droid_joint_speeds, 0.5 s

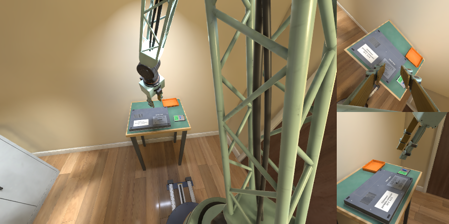R joints -21 22 123 -45 16 25, 723 196 247, 42 -5 -90, 55 -78 30, 60. Torso joints 152. Camera 63 198 738, 73 -10 -67, -14 -99 0

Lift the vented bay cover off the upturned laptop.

[0.07, 0.03, -0.09, 0.47, 0.03, 0.21, 0.66, 0.000]
